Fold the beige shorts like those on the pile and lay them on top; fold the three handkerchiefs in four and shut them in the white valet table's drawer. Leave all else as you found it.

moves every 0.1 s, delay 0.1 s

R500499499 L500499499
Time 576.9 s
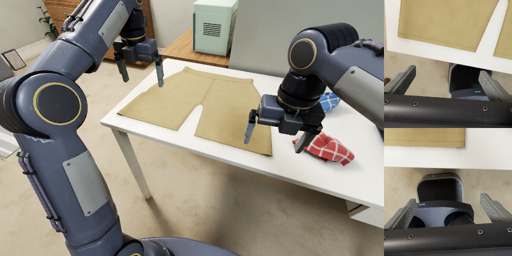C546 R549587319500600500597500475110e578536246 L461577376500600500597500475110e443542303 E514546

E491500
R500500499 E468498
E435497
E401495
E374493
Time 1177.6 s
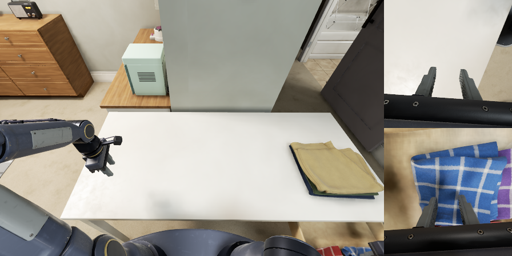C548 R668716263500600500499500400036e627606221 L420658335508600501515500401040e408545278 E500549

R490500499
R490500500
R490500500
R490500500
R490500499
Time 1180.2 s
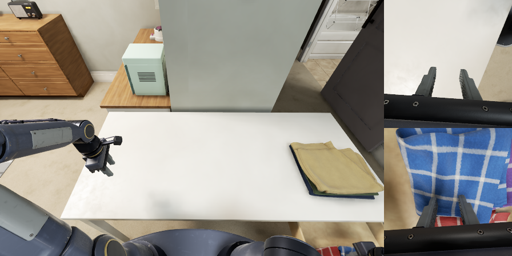C548 R657721264500600500499500400036e626605221 L420658335508600501515500401040e408545278 E500549

hold
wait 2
R499488500
R499476500500500500504
R500470499
R499471499500500500520
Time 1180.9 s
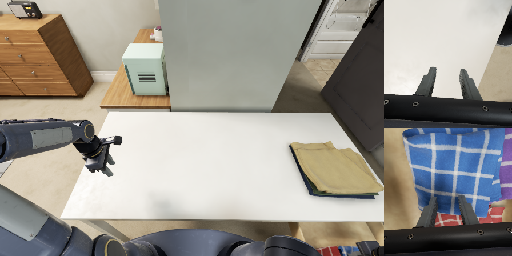C548 R657714264500600500499500400036e625601220 L420658335508600501515500401040e408545278 E500549

R496473497500501501500
R493473496501500502536
R490473493500500503500
R488473491500500503525
R487475491500500503500
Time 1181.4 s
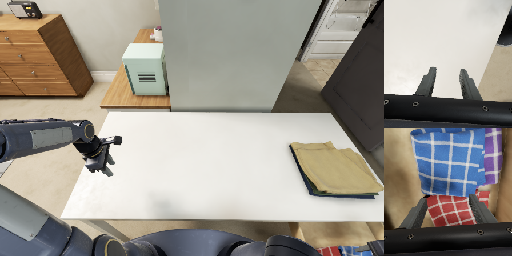C548 R654700262497600500498500400079e621589217 L420658336508600501515500401040e408545278 E500549

R487475489500500503514
R488476489500500503500
R489478489500500503500
R492486492
hold
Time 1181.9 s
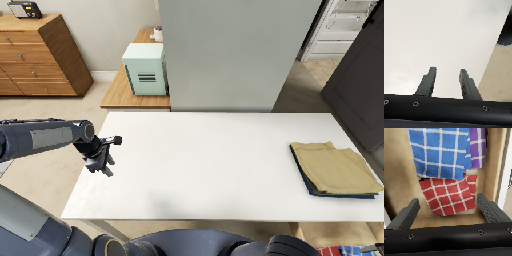C548 R648688256492600500498500400101e613579212 L420658336508600501515500401040e408545278 E500549

R500500500500500501500
R500500500
hold
hold
hold
R501497486505500499490
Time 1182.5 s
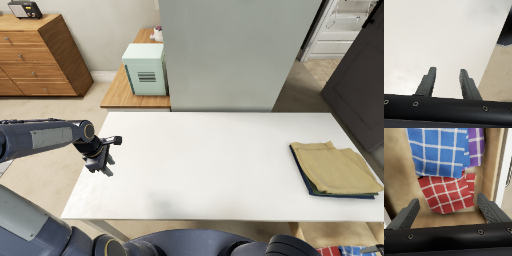C548 R647688256491600500498500400101e613578212 L420658336508600501515500401040e408545278 E500549

R503495472511500498480
R503494465513501498500
R502496467513501498470
R502497469512500498500
R502498470512500498475
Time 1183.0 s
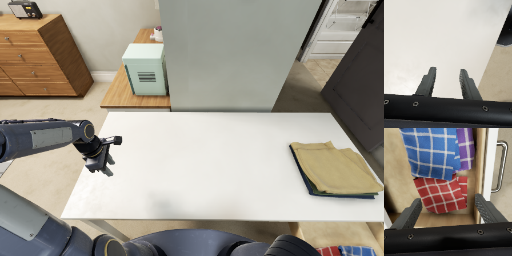C548 R649686244494598517498517401085e602581197 L420658336508600501515500401040e408545279 E500549

R503498471512500498500
R503499471512500498493
R503501471514501498500
R502503471515501499493
R502507471516501499500e482531483
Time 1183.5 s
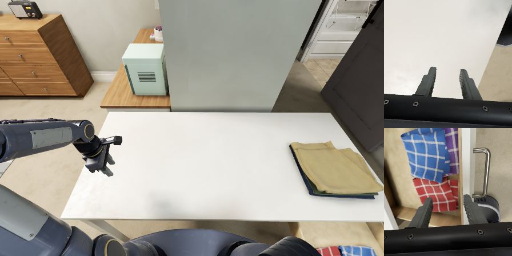C548 R650685228498592539499539408053e588593182 L420658336508600501515500401040e408545279 E500549

R503510472516500499493e490526490
R503513474515500499500e497523495
R503514478515501498495e502525497
R502516484514501499500e505524500
R501518489512500499497e507524502
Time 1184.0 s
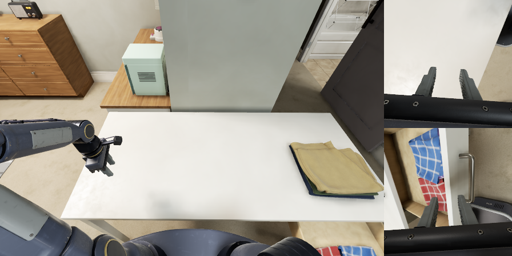C548 R652691214501577564499564423034e583608176 L420658336508600501515500401040e408546279 E500549

R501524493510500499500e512525505
R502529494508500500500e517524509
R502535496507500500500e523523514
R502534498506500500500e530519519
R501523499504500500500e522511516
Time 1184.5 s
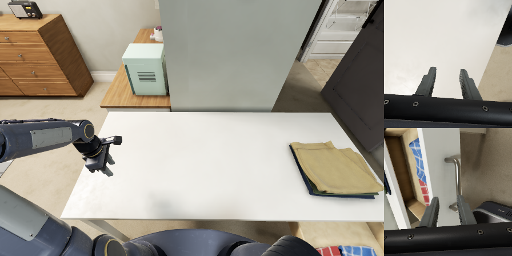C548 R652704209501564577499577436031e591620180 L420657336508600501515500401040e408545279 E500549

R501508500501500500497
hold
hold
hold
hold
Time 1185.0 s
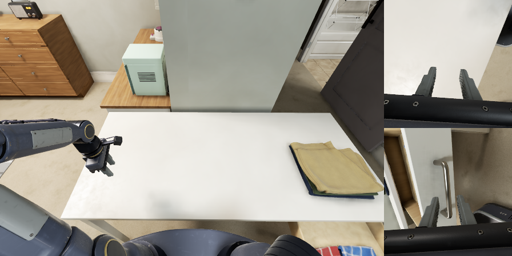C548 R653710209501561579499579439028e597624184 L420658336508600501515500401040e408546279 E500549

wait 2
R499503505
R499507510500501500500
R499509513e502500502
R500509512e506500504
R500509512e505501504
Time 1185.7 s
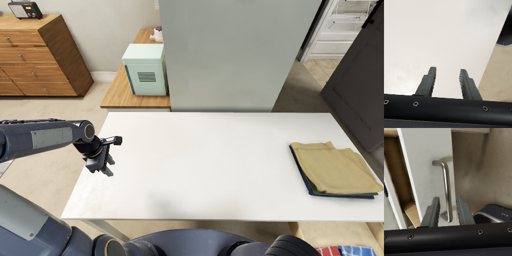C548 R653713212502561579499579439028e597624184 L420658336508600501515500401040e408546279 E500549

R500507510e505501504
R500504506e504500503
Re501500501
R499500501
R499499500500500500472
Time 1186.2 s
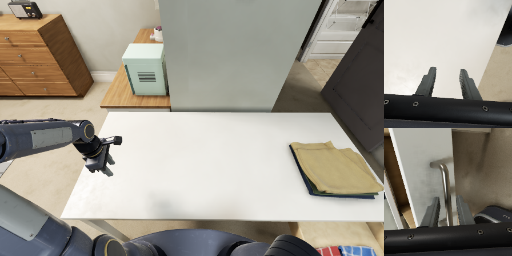C548 R653716216502561579499579439028e599624186 L420657336508600501515500401040e408545279 E500549

hold
hold
R500500500
hold
hold
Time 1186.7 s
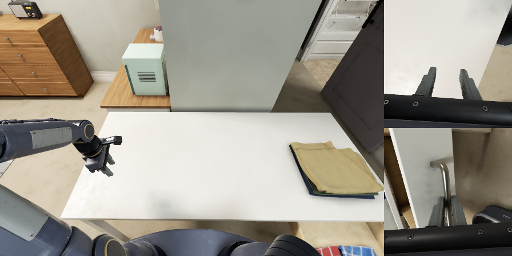C548 R653716216502561579499579439011e599624186 L420657336508600501515500401040e408545279 E500549

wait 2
R500500501
R500500503499500500500
R500500506
R500500510
R500500513
R500500516500500501500
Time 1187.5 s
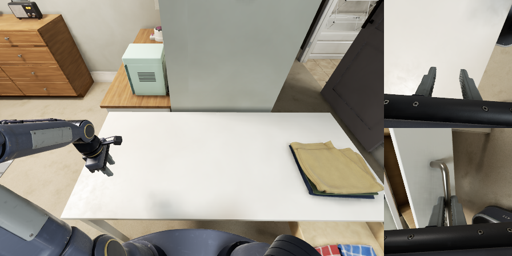C548 R653716218502562579499579438011e599623186 L420657336508600501515500401040e408545279 E500549

R500500519
R500500522
R500500524
R500500526
R500500528
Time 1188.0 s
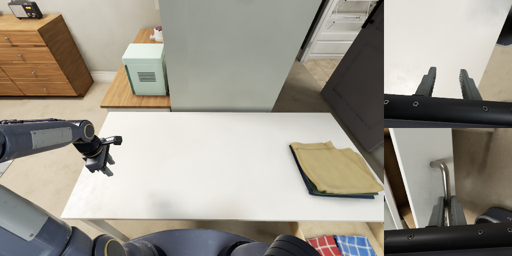C548 R653716226502562578499578438011e600621186 L420657336508600501515500401040e408545279 E500549

R500500529
R500500529
R500500529
R500500530
R500500530
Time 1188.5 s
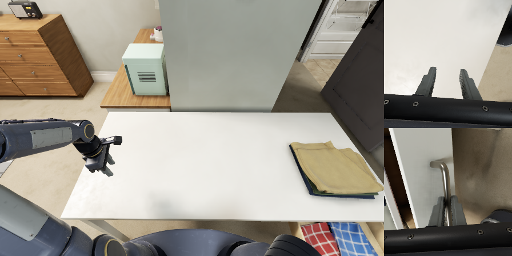C548 R653716239502562578499578438011e602619188 L420657336508600501515500401040e408545279 E500549

R500500529
R500500529
R500501529
R500501529
R500501529
